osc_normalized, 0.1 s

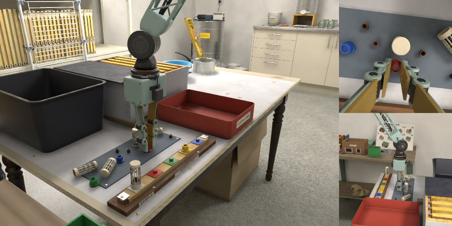R 799 374 795, 1 1 -100, 0 -100 -1, 19. Camera 219 1003 1250, 56 -74 -37, -79 -61 0

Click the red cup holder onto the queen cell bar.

[-0.050, 0.042, 0.044, 0.002, -0.002, 0.014, 0.88]
